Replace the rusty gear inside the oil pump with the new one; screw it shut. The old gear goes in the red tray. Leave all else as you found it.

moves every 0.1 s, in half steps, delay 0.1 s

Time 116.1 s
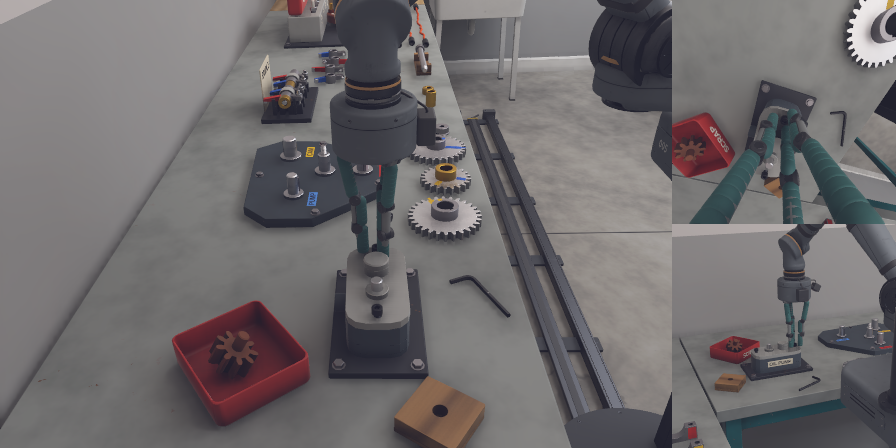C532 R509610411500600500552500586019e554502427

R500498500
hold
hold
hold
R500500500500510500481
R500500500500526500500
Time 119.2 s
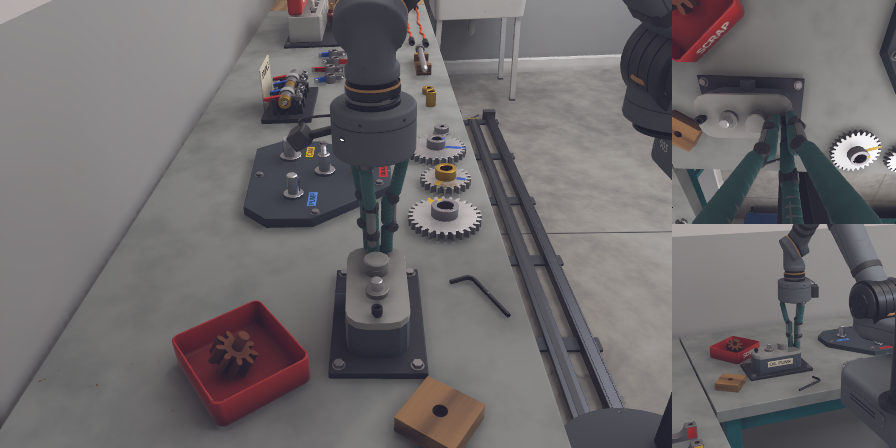C532 R509610411500600500443500582012e555500415

hold
hold
hold
R498498500500494500510
R498496500500484500507
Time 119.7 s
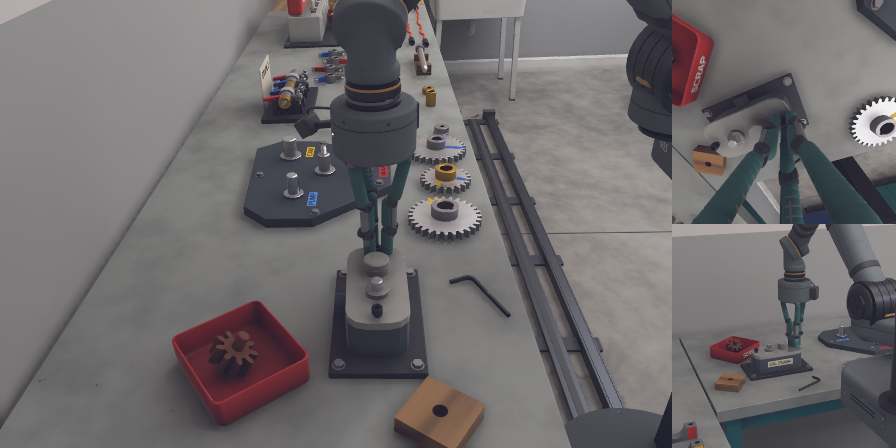C532 R509610411500600500470500595012e555501415

R498484500500460502500
R500474500500434500500
R502474500500414500500
R500480500500400500500
R500490500500394500500
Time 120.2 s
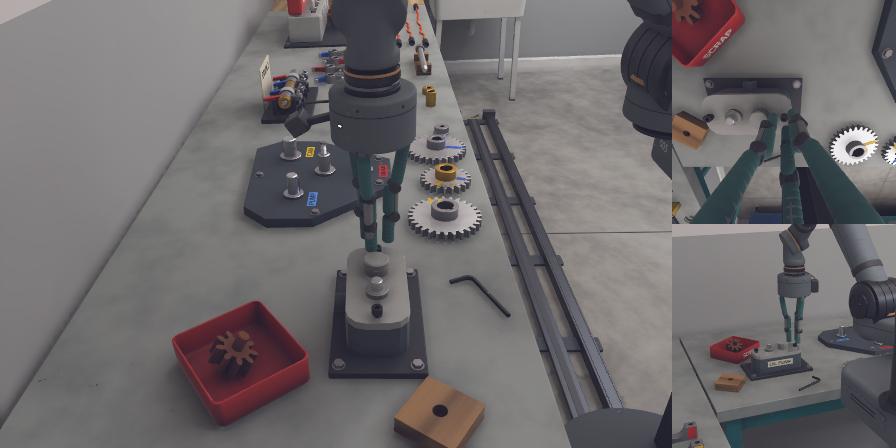C532 R509606411500600500430500571019e557499416

R500498500500392500500
R502500500500392500500
R502500500500394500500
R500500500500394500500
R500502500500392498500
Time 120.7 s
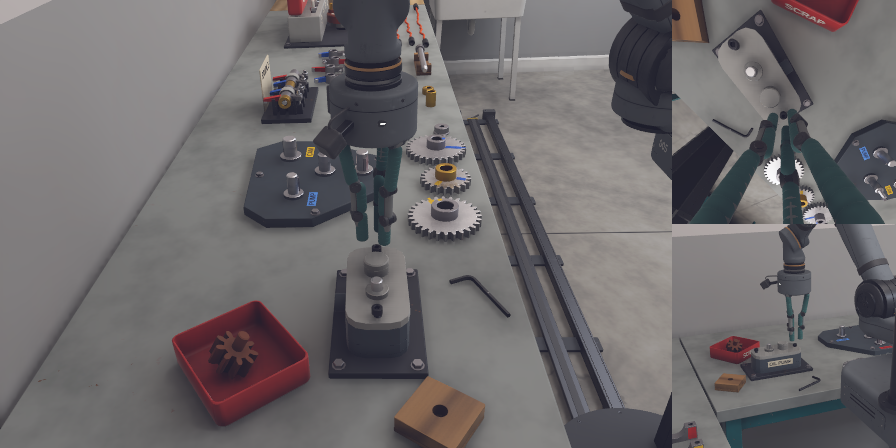C532 R509604411499600500402500478019e557498419

R500500500500392498500
R500500500498394500500
R500500500498394500500
R500500500500394500500
R500500500500392500500
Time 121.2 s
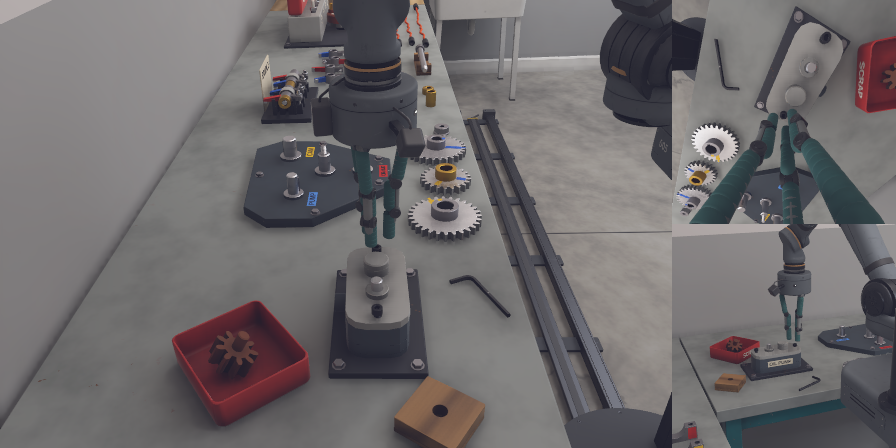C532 R509604411500600500468500405019e556498422

R500500500500392500500
R500500500500392500500
R500500500498394500500
R500500500498394500500
R500500500500394500500
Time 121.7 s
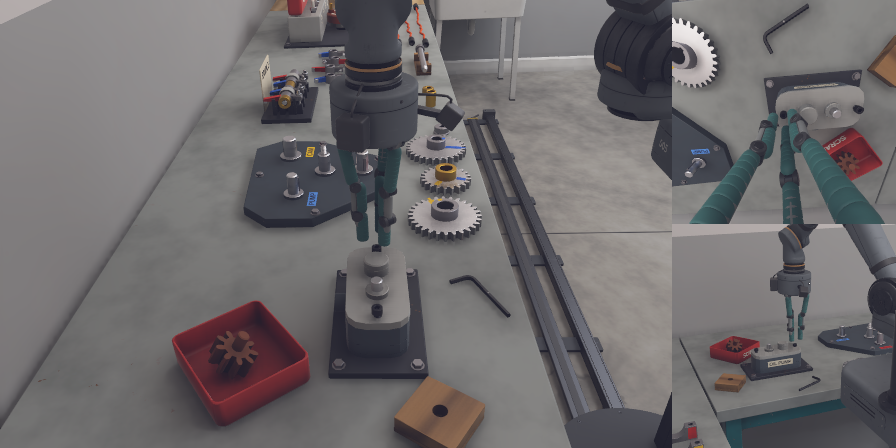C532 R509604411500600500564500423019e556499424

R500500500500392500500
R500500500500394500500
R500500500500394500500
R500502500500394500500
R500510500500394500500
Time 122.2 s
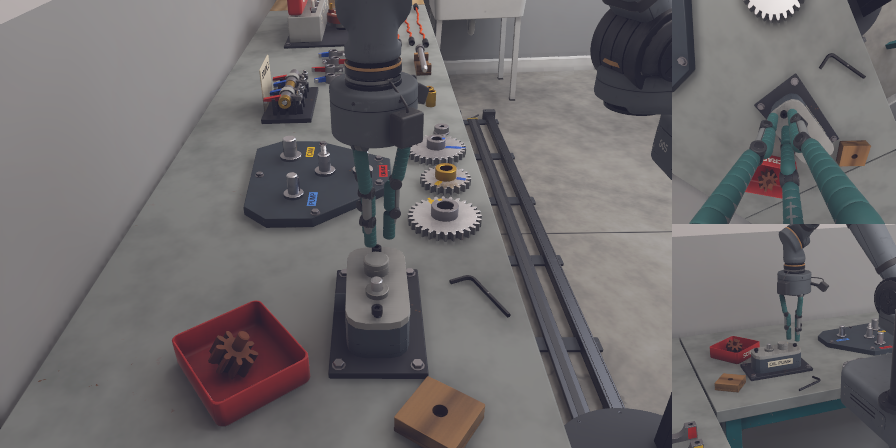C532 R509604411500600500599500515019e556499426

R500520500500396500500
R500526500500416500500
R500528500500440500500
R500516498500466500500
hold
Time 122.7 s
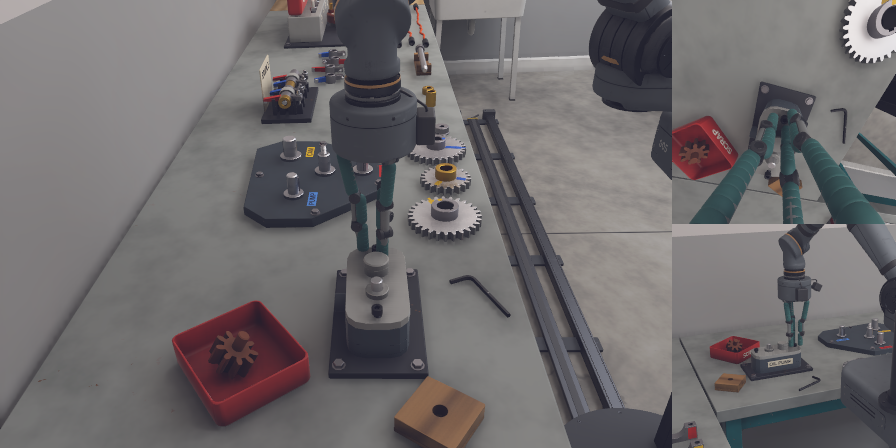C532 R508610411500600500554500584019e554502427

hold
hold
R500500500500510500481
R500500500500526500500
R500500500500564500500
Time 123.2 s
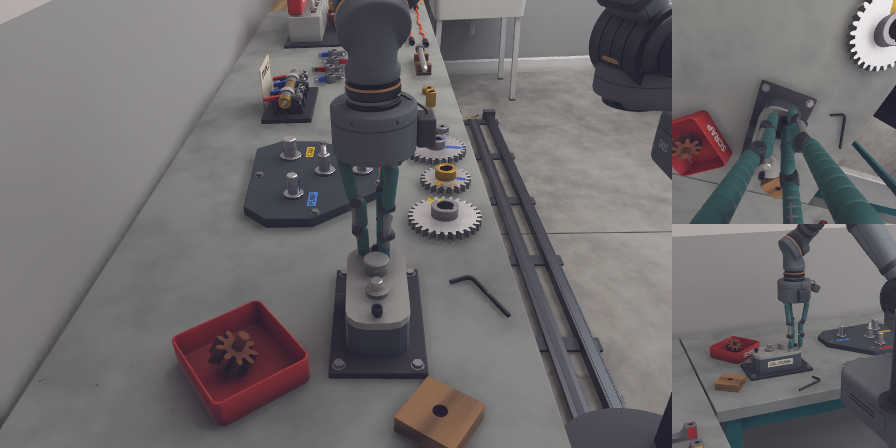C532 R509610411500600500553500585018e554502427

R500500500500600500500
R500500500500614500500
R500500500500616500500
R500500500500616500500
R498500500500618500500
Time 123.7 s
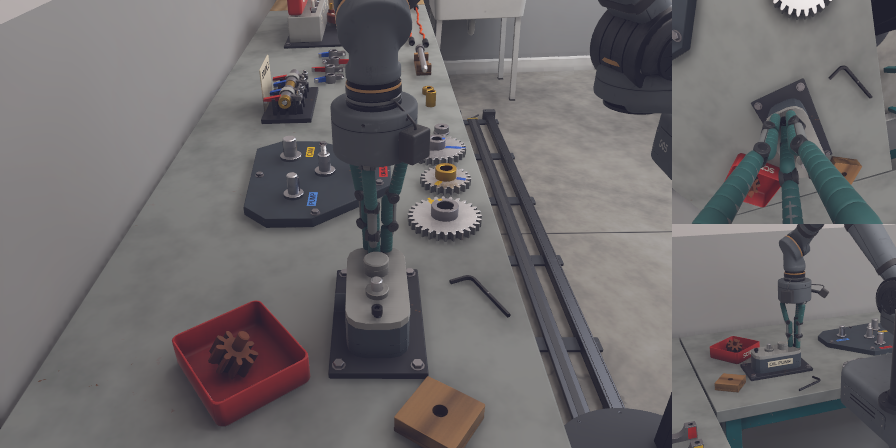C532 R509610411500600500599500514012e554502426

R498500500500618500500
R498500500500616500500
R498500500500618500500
R498500500500618500500
R498500500500616500500
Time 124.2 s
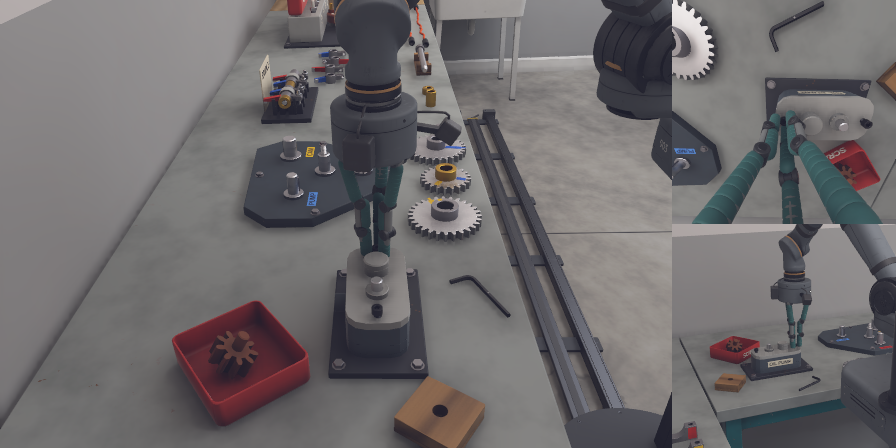C532 R509610411500600500556500417012e554501423

R498500500500616500500
R498500500500618500500
R498500500500616502500
R498500500500618502500
R498500500500618500500
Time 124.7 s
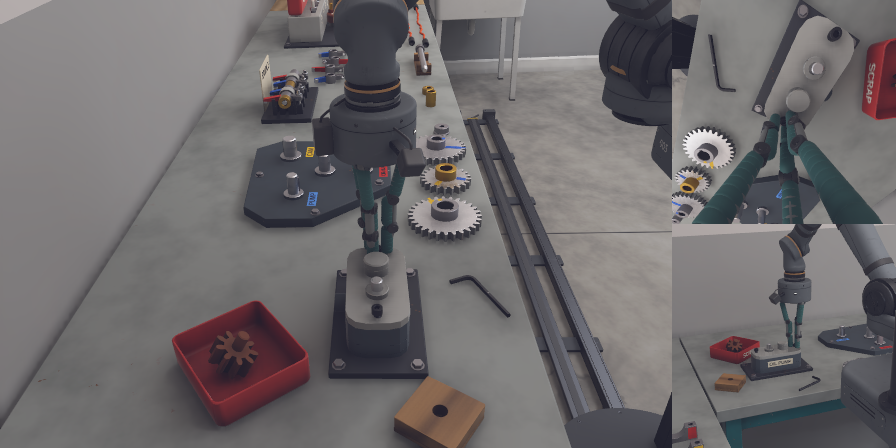C532 R509610411500600500450500413012e554500421

R498500500500616500500e500500496
R498500500502616500500
R498500500500616500500
R498500500500618500500
R498500500500618500500
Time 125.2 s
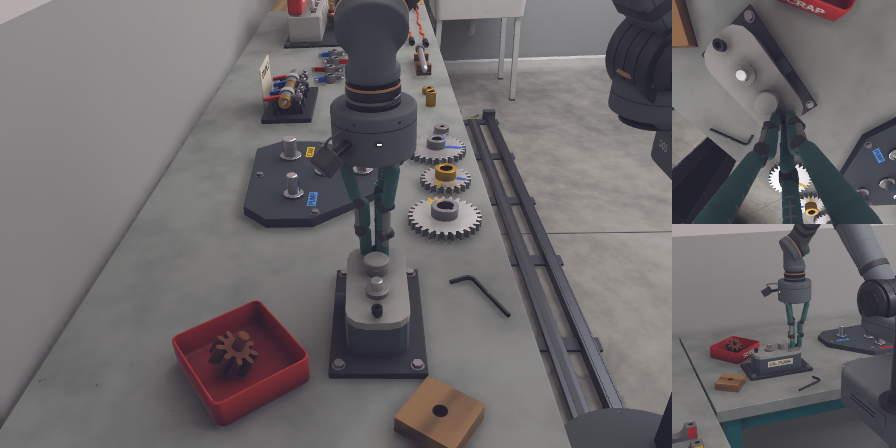C532 R509610411500600500400500506012e554500419

R498500500500618500500
R498500500502618500500
R498500500502608500500
R498500500500568500500
R498500500500522500500
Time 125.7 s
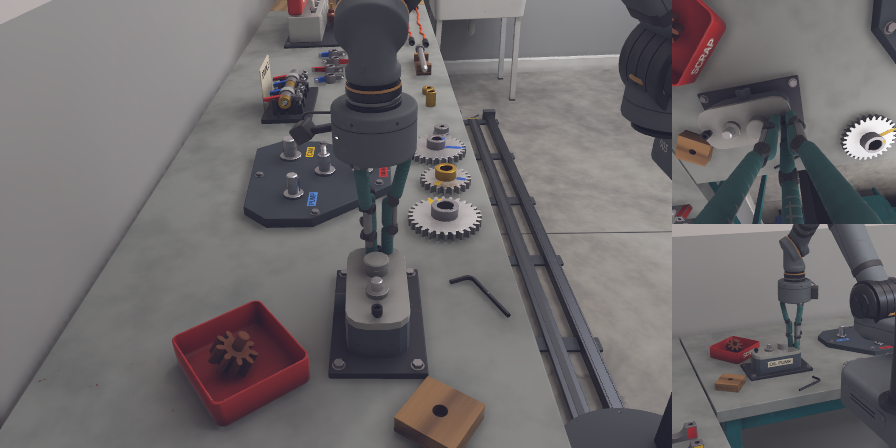C532 R509610411500600500460500592012e555500416

hold
hold
R498498500500494500510
R498494500500484500507
R498484500500460500500
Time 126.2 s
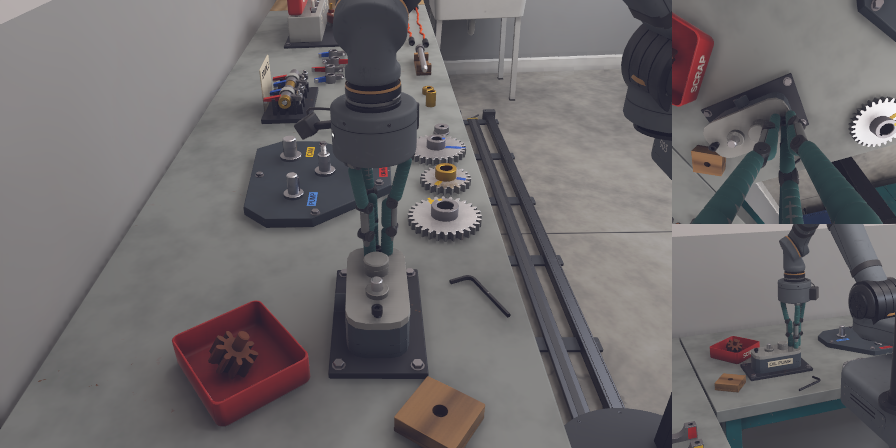C532 R509610411500600500469500595013e555501415

R502476500500436500500
R502474500500414500500
R502480500500400500500
R500490500500394500500
R500498500498392500500
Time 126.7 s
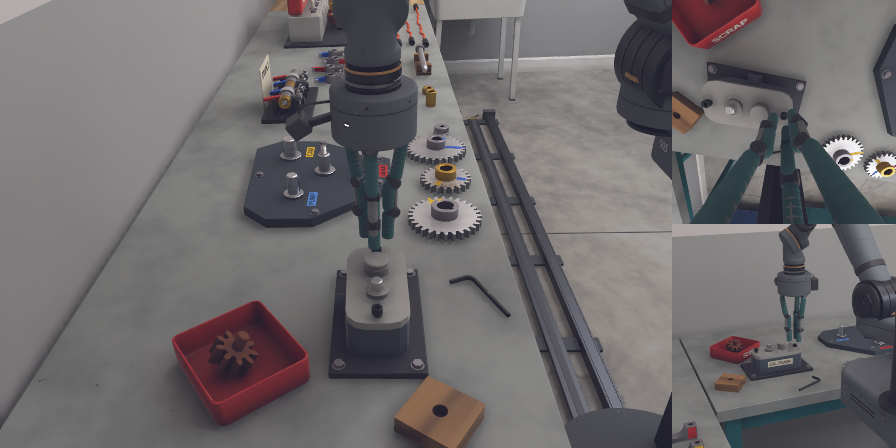C532 R509605411500600500417499556019e557498417

R500500500498392498500
R500500500500394500500
R500500500500394500500
R500500500500392500500
R500500500500394500500
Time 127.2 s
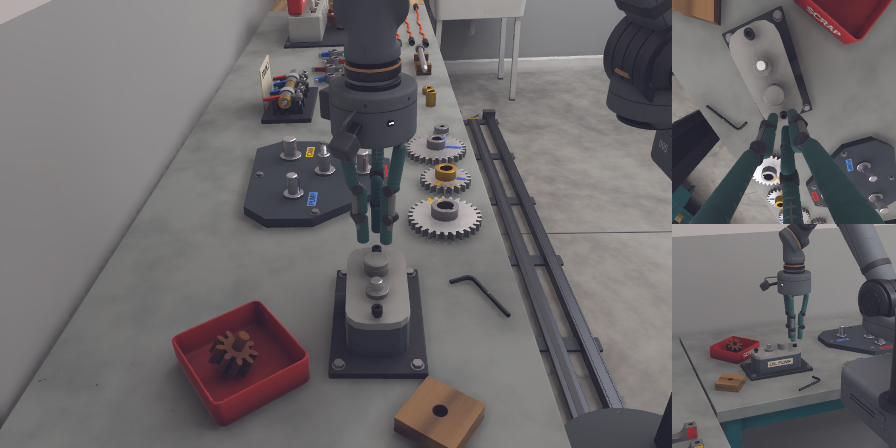C532 R509604411500600500409500458019e557498420

R500500500498392500500
R500500500498394500500
R500500500500394500500
R500500500500392500500
R500500500500392500500
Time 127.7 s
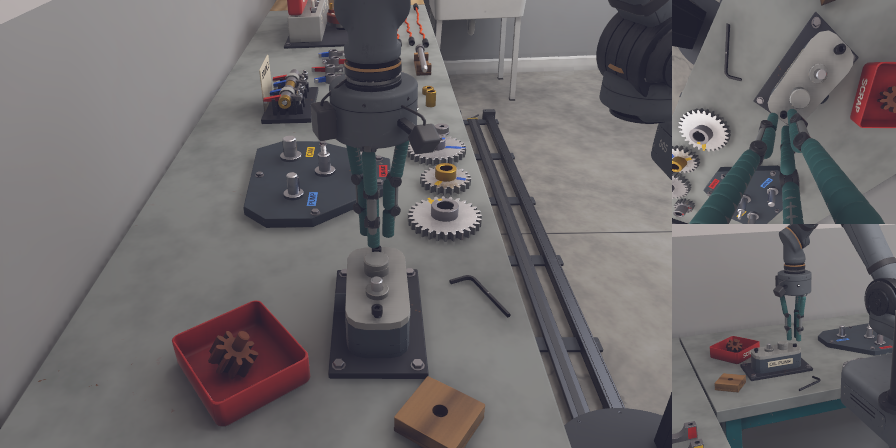C532 R509604411500600500488500401019e556498423

R500500500500394500500
R500500500500394500500
R500500500500394500500
R500500500500392500500
R500500500500392498500
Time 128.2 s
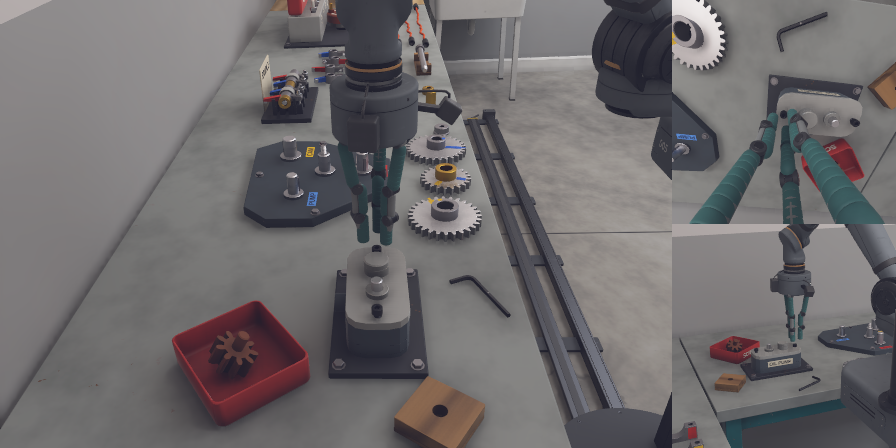C532 R509604411500600500578501438019e556499425

R500500500500394498500
R500500500500394500500
R500502500500394500500
R500510500500392500500
R500520500498396500500
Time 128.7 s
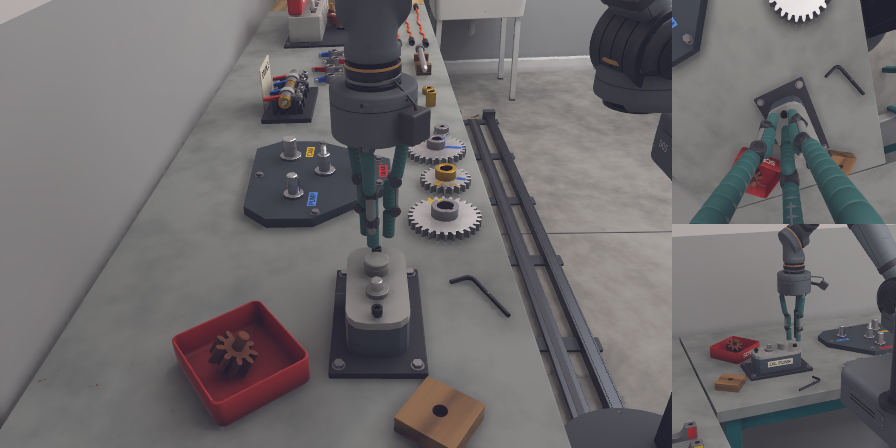C532 R509605411500600501594500534019e556500427

R500526500498414500500
R502530500500440500500
R500518498500468500500
R500504500500490500500
hold
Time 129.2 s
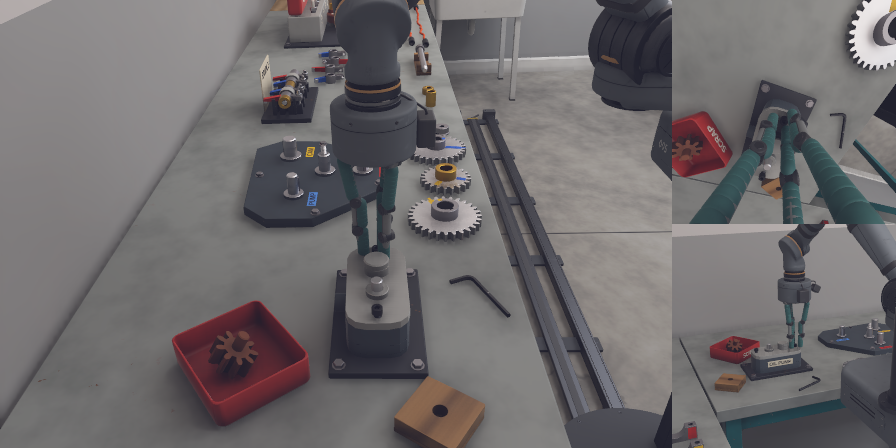C532 R509610411500600500551500586018e554503427

hold
R500500500500510500481
R500500500500526500500
R500500500500560500500
R500500500500592500500
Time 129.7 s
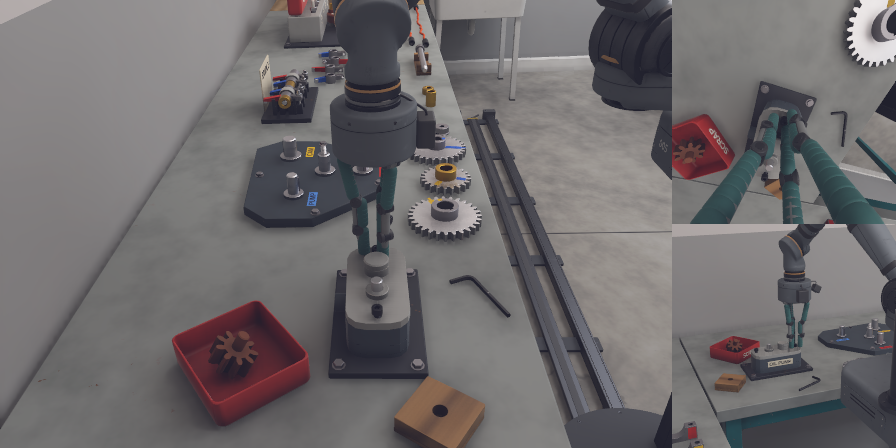C532 R509610411500600500558500581014e554503427

R500500498500608500500
R500500498500610500500
R500500500500610500500
R500500500500610500500
R498500500500610500500
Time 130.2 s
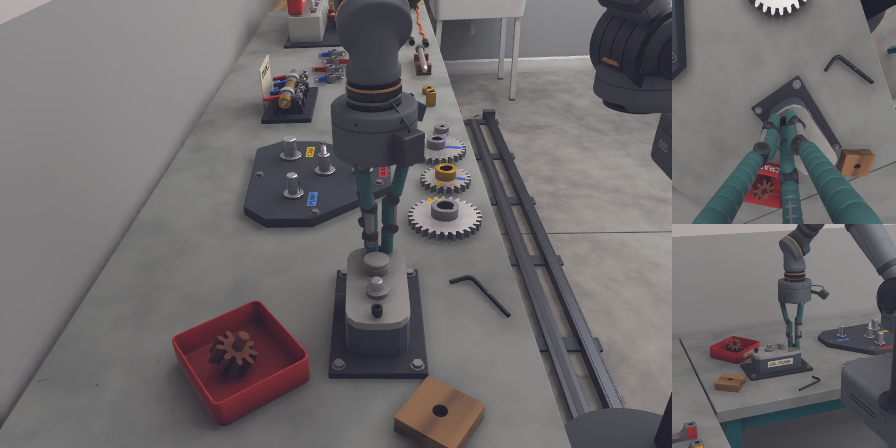C532 R509610411500600500600500498012e554502426

R498500500500610500500
R498500500500612500500
R498500500500610500500
R498500500500608500500
R498500500500610500500
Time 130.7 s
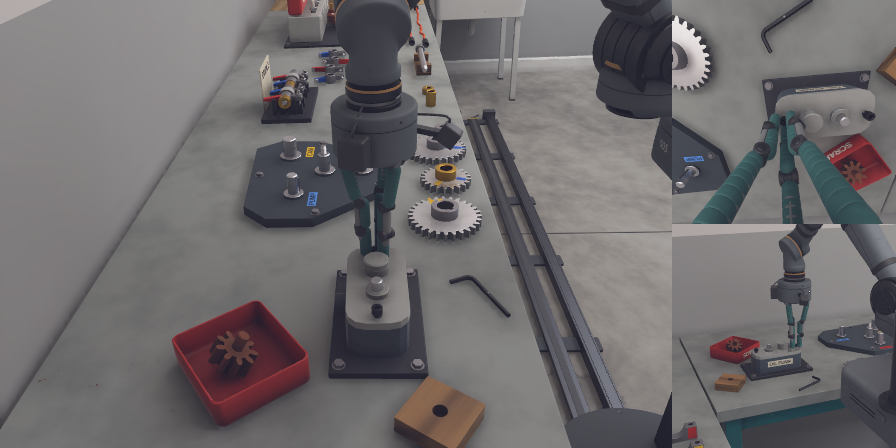C532 R509610411500600500548500412012e554501424

R498500500500610500500
R498500500500610500500
R498500500500610500500
R498500500500610502500
R498500500500612502500
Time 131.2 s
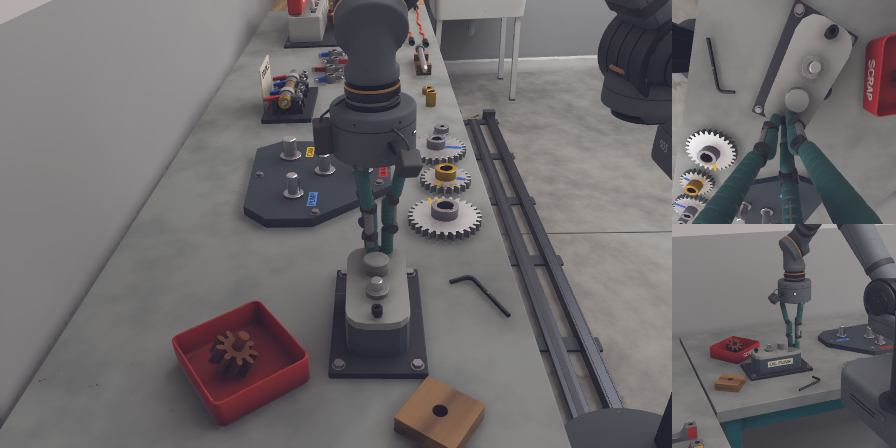C532 R509610411501600500448500415012e553500422

R498500500500610500500
R498500500500610500500
R498500500500612500500
R498500500500612500500e500500496
R498500500502606500500
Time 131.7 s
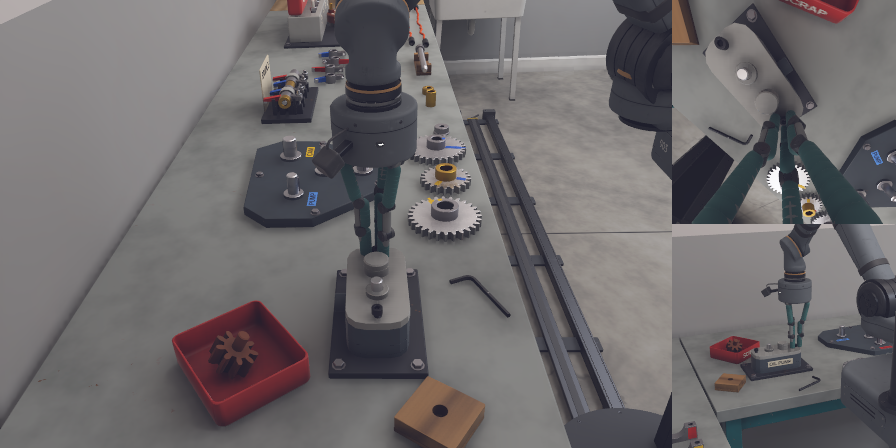C532 R509610411500600500400500503012e554500419

R498500500500590500500
R498500500500570500500
R498500500500550500500
R498500500500536500500
R498500500500520500500
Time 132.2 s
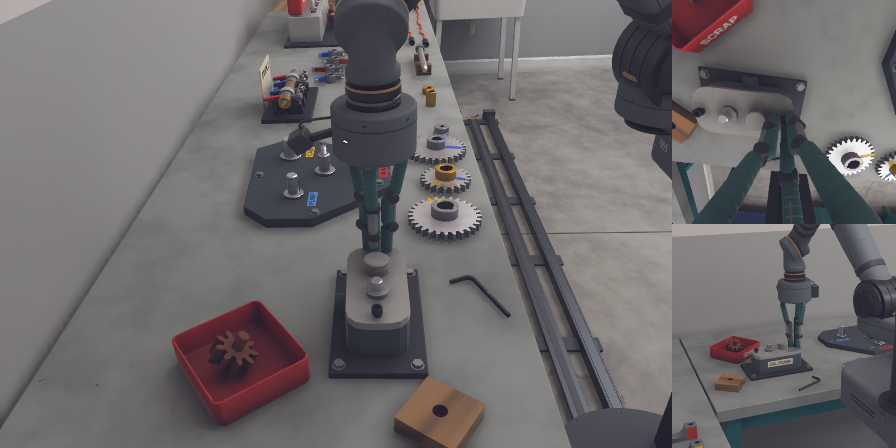C532 R509610411500600500430500571012e554500417

hold
hold
R498498500500494500510
R498494500500484500506
R498480500500460502500
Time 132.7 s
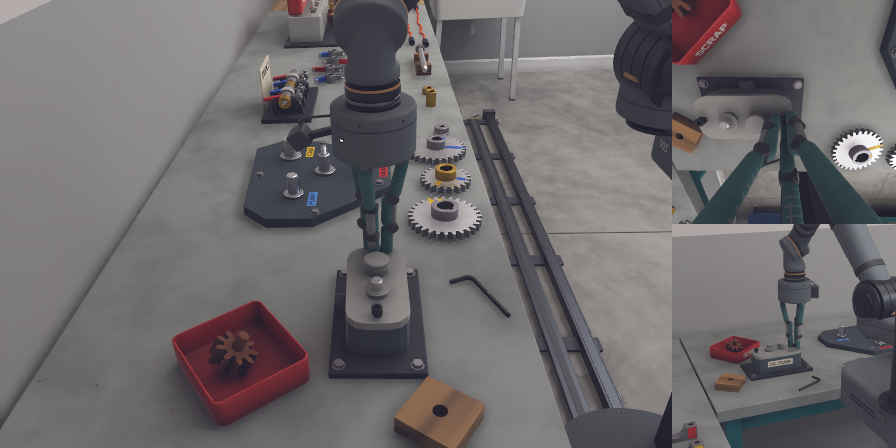C532 R509610411501600500435501576012e554500417

R500468500500436502500
R502466500500412500500
R502474498500396498500
R501488494500388500500
R499498490500388500500
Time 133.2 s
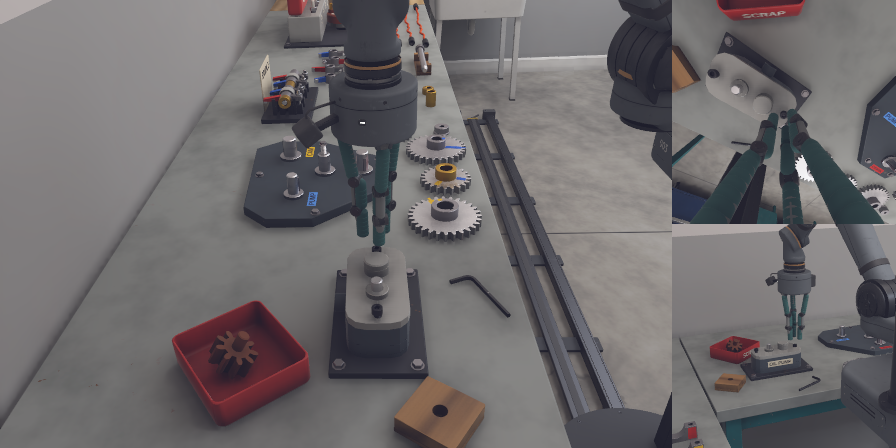C532 R509603411500600500402500520018e557498419

R500500484500388500500
R498500478500386500500
R499500470500388498500
R498500464500388498500
R498500458498388500500
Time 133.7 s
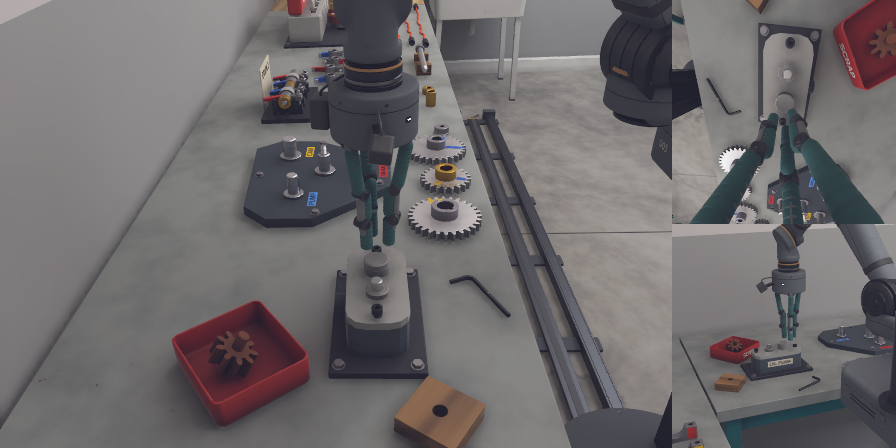C532 R508603406500600501436501423018e557498419

R499500456498390500500
R499500454498388500500
R497500453500386500500
R497502455500388500500
R497500455500388500500
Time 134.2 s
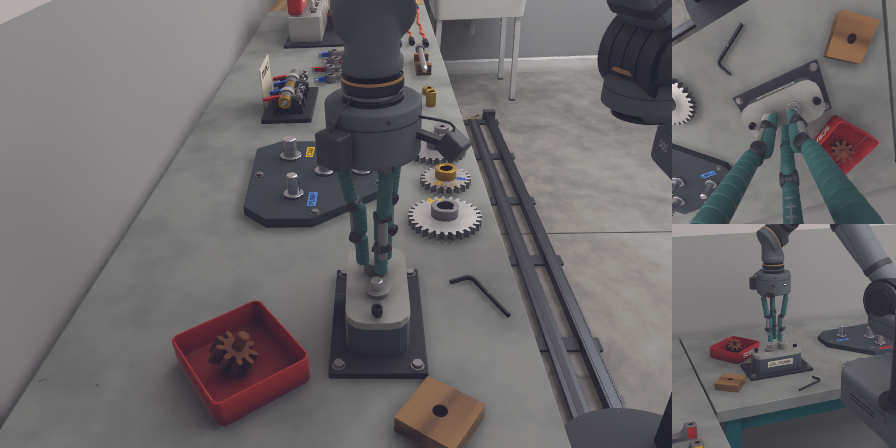C532 R508603394500600500537500407018e555501414

R498500458498388500500
R498500462498388500500
R497500468500388500500
R499500474500388500500
R500500480498388500500
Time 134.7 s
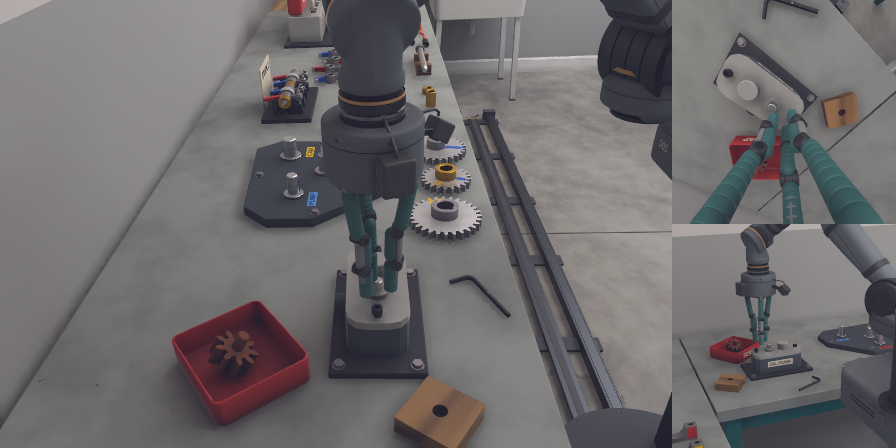C532 R507603383500600500599500488018e554505408

R499502488498388500500
R498512496500388500500
R498524500500392500500
R500530500500412500500
R500530500500438502500
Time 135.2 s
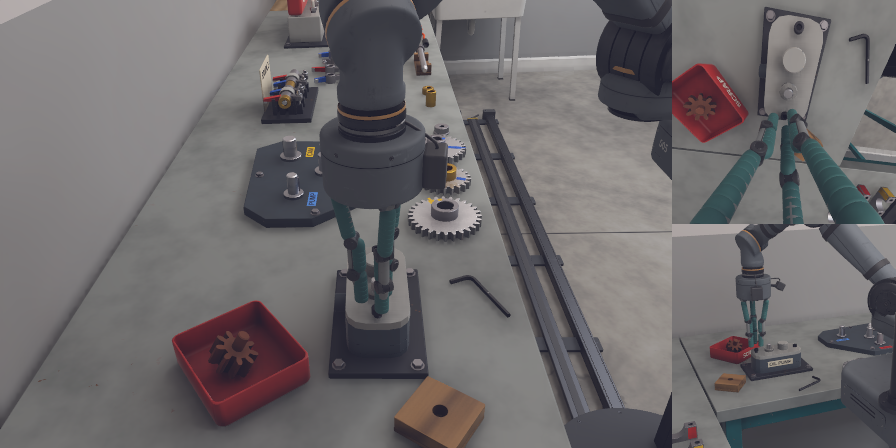C532 R507606380500600500559500580018e552508407

R502518500500466500500
hold
R500500500
hold
R500500500500502500482
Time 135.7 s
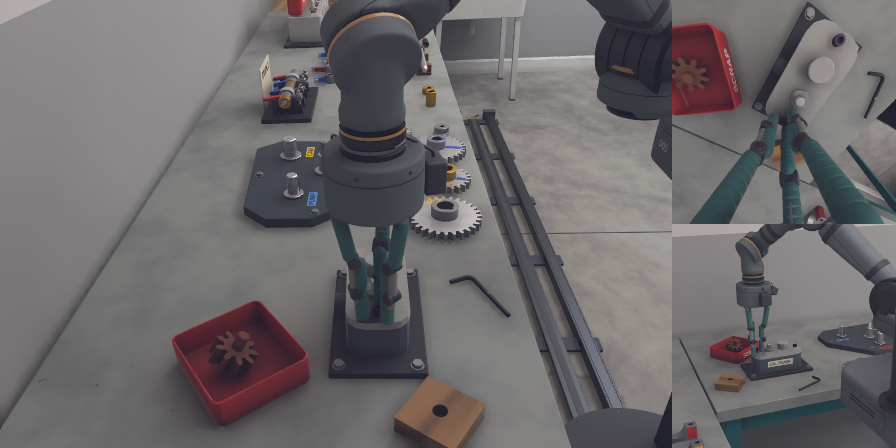C532 R507610380500600500533500594018e551509407

hold
R498500500500504500500
R500500500498512500500
R498500500500526502500
R498500500500562500500
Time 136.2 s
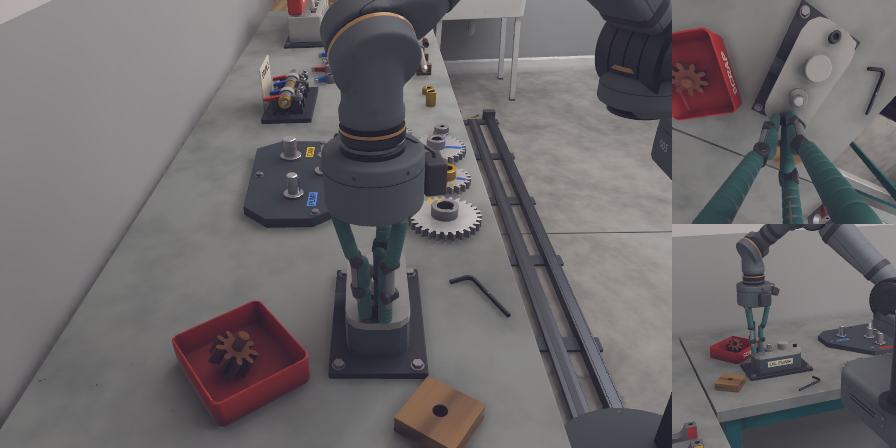C532 R507610380500600500540500592012e551509407

R498500500500598500500
R498500500500614500500
R498500498500616500500
R498500498500616500500
R498500500500616500500
